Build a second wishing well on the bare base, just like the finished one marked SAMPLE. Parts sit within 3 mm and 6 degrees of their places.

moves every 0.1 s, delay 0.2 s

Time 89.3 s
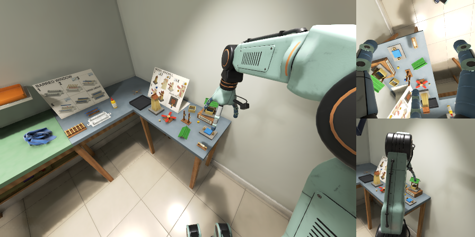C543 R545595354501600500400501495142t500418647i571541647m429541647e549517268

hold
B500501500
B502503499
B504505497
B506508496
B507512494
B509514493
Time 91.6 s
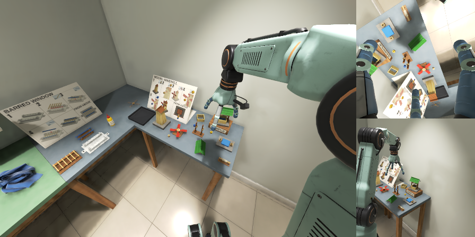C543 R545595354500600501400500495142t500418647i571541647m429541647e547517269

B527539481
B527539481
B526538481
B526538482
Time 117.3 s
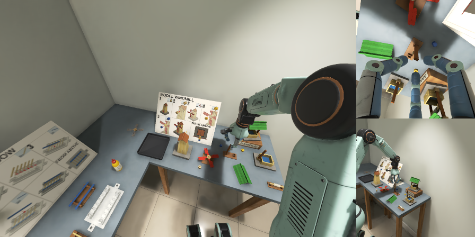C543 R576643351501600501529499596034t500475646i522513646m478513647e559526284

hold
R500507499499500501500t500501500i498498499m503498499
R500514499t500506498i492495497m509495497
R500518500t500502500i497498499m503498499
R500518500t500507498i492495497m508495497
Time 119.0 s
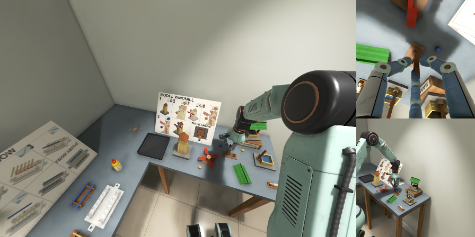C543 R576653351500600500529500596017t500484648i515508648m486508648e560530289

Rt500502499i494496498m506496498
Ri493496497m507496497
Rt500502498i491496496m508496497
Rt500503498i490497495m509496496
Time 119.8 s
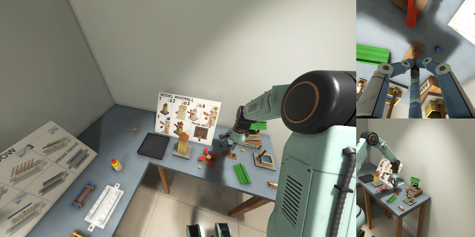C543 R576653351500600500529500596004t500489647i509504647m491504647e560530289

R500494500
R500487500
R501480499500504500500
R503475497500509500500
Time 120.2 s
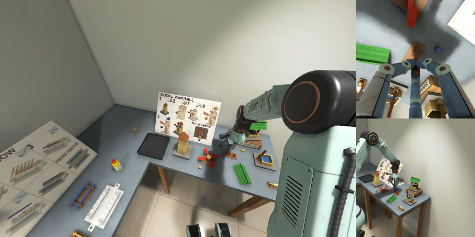C543 R576650351500600500529500596003t500491647i508505647m491505647e560529288

R508474492500518500500
R513476486499527500500
R517482482499531500500
R520488481500533500500
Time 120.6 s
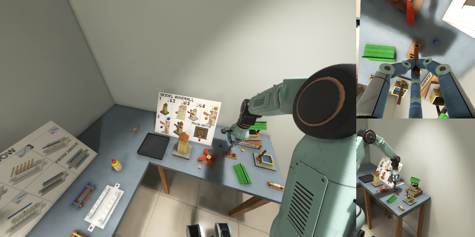C543 R578641348500600500548500588003t500491647i508505647m491505647e560524281

R521493483500533500500
R522495485499534500500
R523497487499535500500
R523498489500534500500
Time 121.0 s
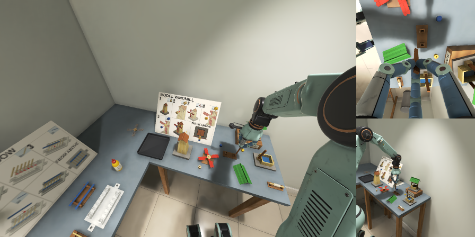C543 R587636341500600500584500554003t500491647i508505647m491505647e561521275

R523498490500535500500
R523498492499535499500
R523499493499535499500
R523500493500535500500
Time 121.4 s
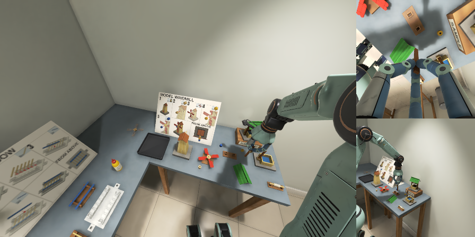C543 R597635336499600500600501504003t500491647i508505647m491505647e564520274

R524500494500535500500
R524500495499535500500
R524500496499535499500
R524500496500535499500
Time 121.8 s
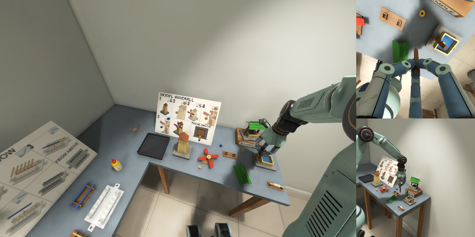C543 R608634333499600500588501452003t500491646i508505647m491505647e568521274

R524500497500534499500
R525500498500535500500
R526500500500534500500
R528500502500534500500
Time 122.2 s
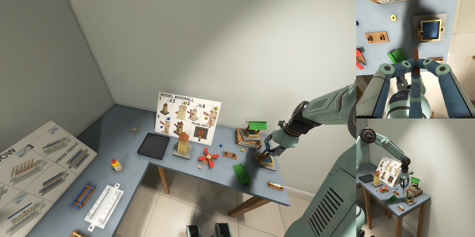C543 R618634331499600500552500414003t500491646i508505647m491505647e573523276

R529500505499533499500
R529502508499532499500
R528508509500530500500
R524514508500525500500
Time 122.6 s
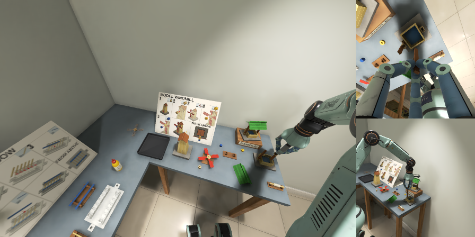C543 R631635333500600500503500400003t500491646i508505647m491505647e580528279

R516517505500516499500
R507516502500507499500
R501509500
hold
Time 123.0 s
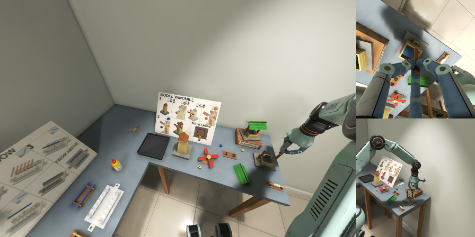C543 R639641335499600500471500404003t500491646i508505647m491505647e586533283

R500500500
hold
hold
R500502500
R500504500
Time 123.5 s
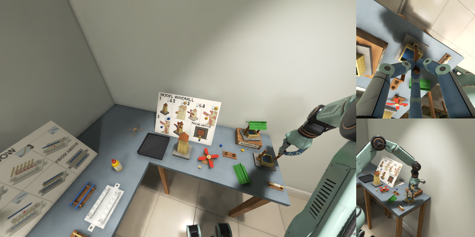C543 R640642335500600500471500404003t500491646i508505647m491505647e586533284

R500506500
R501506500
R501505500
R500505500
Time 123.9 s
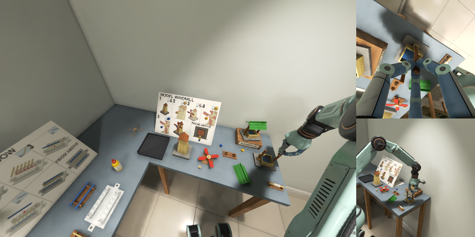C543 R640644335500600500471500404003t500491646i508505647m491505647e587534284

R500506500
R500506500
R500505500
R500505500
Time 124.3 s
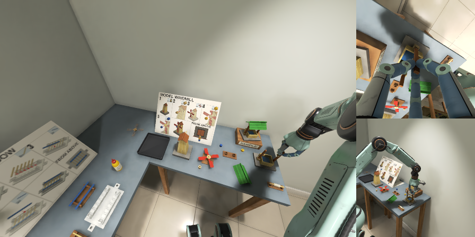C543 R640646335500600500471500404003t500491646i508505647m491505647e588535285

R500505500
R500505500
R500506500
R500506500
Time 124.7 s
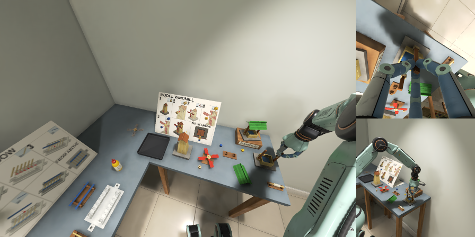C543 R640649335500600500471500404003t500491646i508505647m491505647e588536286

R500506500
R500505500
hold
R500501500
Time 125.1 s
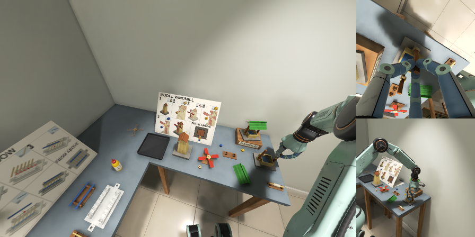C543 R640651335500600500471500404003t500491646i508505647m491505647e589537287

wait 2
Rt500496502i492499496m509499496
Rt500478507i509508504m491508504
Rt500456507i530519507m470519507
Rt500440500i555532502m452528504
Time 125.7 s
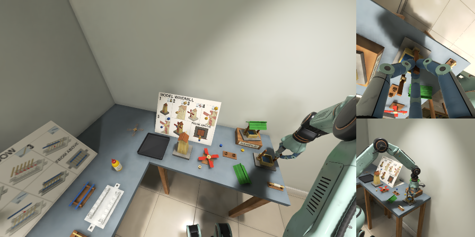C543 R640651336500600500471500404005t500489648i509505647m491505647e589537287

Rt500451495i548525499m451526498
Rt500469493i537519493m462520493
Rt500485495i518509494m479511493
hold
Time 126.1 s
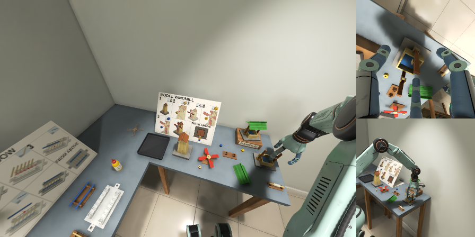C543 R640652335500600500471500404122t500426650i558534652m444533652e589537287

hold
hold
Rt500501500
R500499500t500506500i496498500m504498500
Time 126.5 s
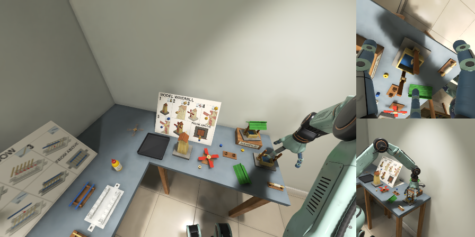C543 R640652335500600500471500404142t500416646i571541647m429541647e589537287

R500493500t500514500i490494500m511494500
R500484499
R495475494t500510500i491495499m510494500
R488470487t500506500i491495499m510494500
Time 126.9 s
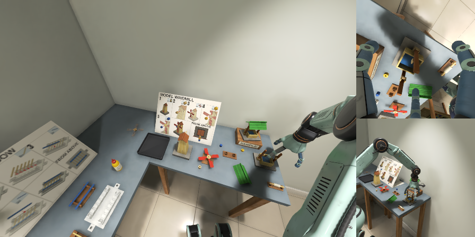C543 R640649335500600500471500404131t500426647i564537647m437537647e588536285

R477479474t500505500i491495500m510494500
R469493463t500505500i490494500m510494500
R469506457t500506500i489494500m510494500
R475516456500501500500t500508500i490494500m510494500
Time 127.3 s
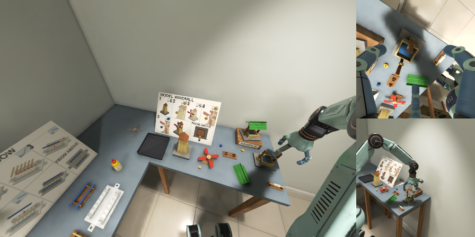C543 R633640327500600500471500404108t500435647i553531647m449530647e579526276

R489528460t500509500i490494500m510494499
R503538466t500509500i490494495m510494494
R508542475t500509500i490494492m510494490
R508540484t500508500i488493487m511494488
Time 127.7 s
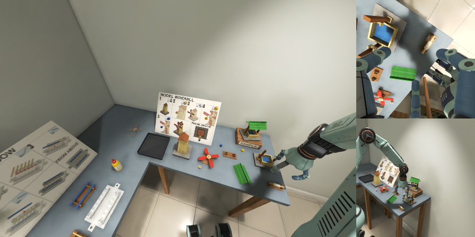C543 R625649309500600501470501405083t500445647i541524647m460523646e579523273

R505531491t500511495i490494490m510494491
R502521496t500512492i491495494m505497495
R500511499t500512489i497498498m503499498
Rt500513490i497499499m503499499
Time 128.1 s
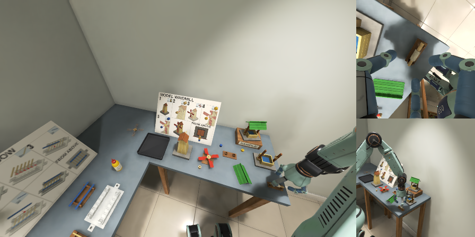C543 R628664303500600500470500405053t500457644i527515634m474515634e587529277

Rt500510494
Rt500504500i497498499
Rt500496504i495497498m505497498
Rt500496501i500499500m500499500
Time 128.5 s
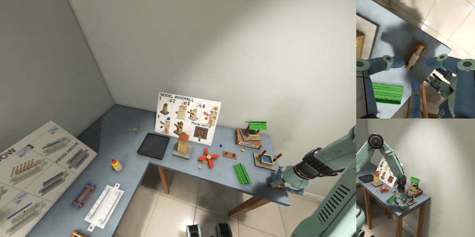C543 R628666303500600500470500405039t500472633i523514632m477514632e587530278

Rt500501497i501501501
Rt500504496m498501501
R500502500
R501507500500499500500t500503499
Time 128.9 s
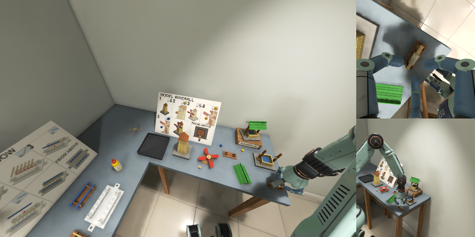C543 R628666303500600500470500405038t500470634i522513632m478513632e587530278

R501512499
R501515499t500501500
R500515500
R500513500
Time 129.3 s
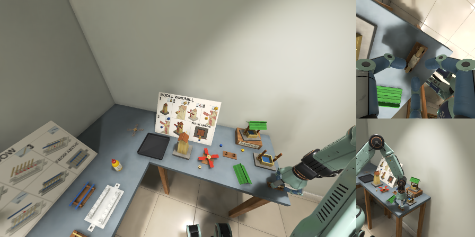C543 R628670302500600500471500404037t500473632i522513633m477513632e589532280

R500509500
R500505500
hold
hold
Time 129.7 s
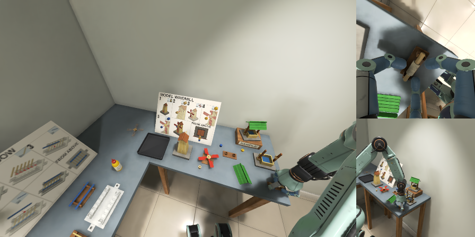C543 R628675302500600500471500404037t500473632i522513633m477513632e592535282

Rt500501500i499499500m501500500
Rt500505500i496497500m504498500
hold
Rt500504500i496497500m504498500
Rt500503500i495497500m504498500
Rt500503500m504498500
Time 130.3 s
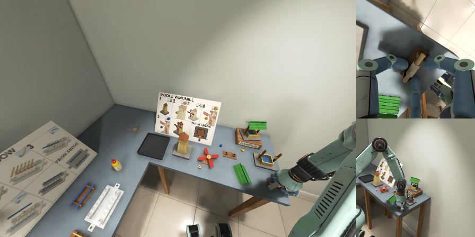C543 R628675302500600500471500404029t500478632i519511633m480512632e592535282

Rt500503500i495498500m504497500
Rt500504500i495498500m504497500
Rt500504500i495497500m504497500
Rt500499500i499499499m500499500
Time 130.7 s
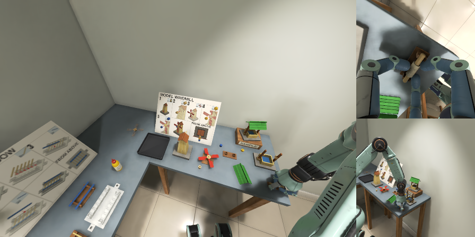C543 R628675302500600500471500404020t500481633i514509633m485509632e592535282

Rt500501498i498498497m502499498
Rt500503497i497497496m503498497
Ri496497497
Rm503497499
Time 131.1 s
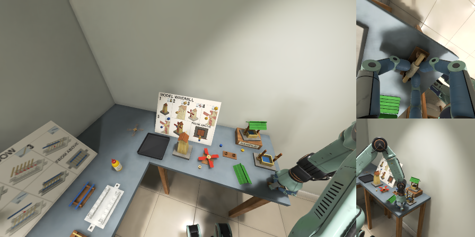C543 R628675302500600500471500404016t500481632i512508632m486508632e592535282

R500496500
R500491500t500504499i499498500
R499484500
R498478502
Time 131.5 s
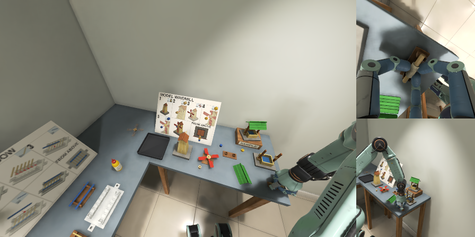C543 R628673302500600500471500404013t500482632i509507631m489507631e591534281

R493469507
R486461513
R485458522t500503498i500497499m500498499
R488460532
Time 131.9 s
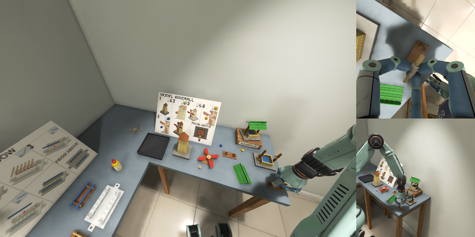C543 R625660305500600501471501404012t500482633i509507631m489507631e582526276

R498468540
R510477547
R517488547i499497499m501498499
R518496542
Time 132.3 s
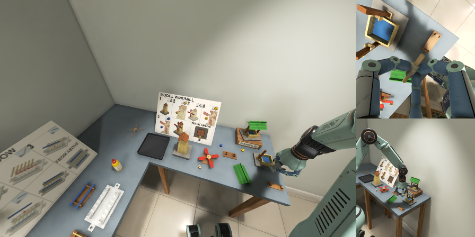C543 R623646320501600500471501404013t500482633i509507631m489507631e577525276

R515503532
R509509519
R504509508
hold
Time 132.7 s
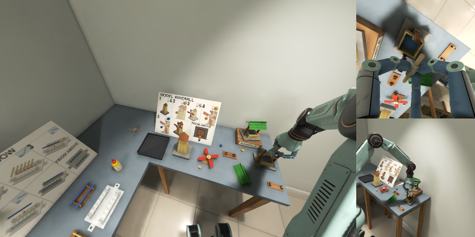C543 R630645336500600500471500404012t500482633i509507631m489507631e582532284

R500501500
hold
hold
R500501499
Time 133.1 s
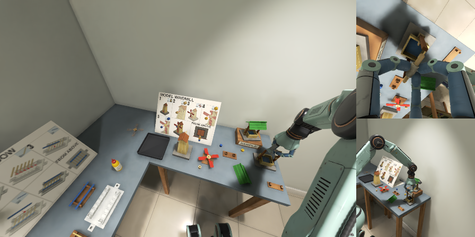C543 R630647337500600500471500404012t500482633i509507631m489507631e583533285

R500503498
R501505499
R501506500
R500506500
R500505500
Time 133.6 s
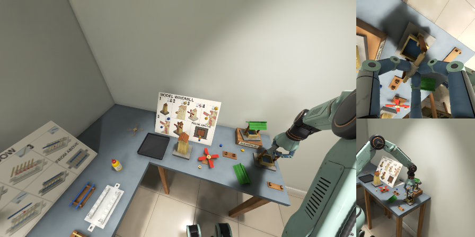C543 R631649337500600501471501404012t500482633i509507631m489507631e583533285

R500505500
R500505500
R500506500
R500506500
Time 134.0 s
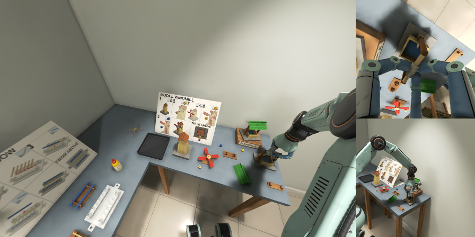C543 R631651336500600500471500404012t500482633i509507631m489507631e584534286

R500506500
R500505500
R500505500
R500506500
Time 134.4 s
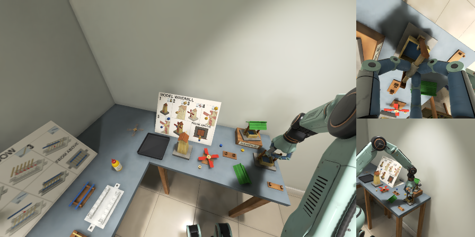C543 R631654337500600501471501404012t500482633i509507631m489507631e585535287

R500506500
R500505500
R500505500
R500506500
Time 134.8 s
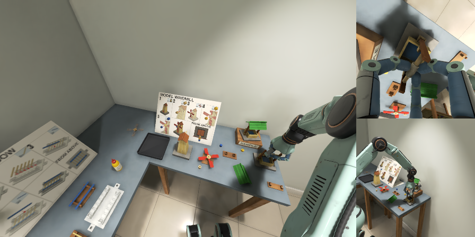C543 R630656337500600500471500404012t500482633i509507631m489507631e585536288

R500506499
R500506499
R500505500
R500505500
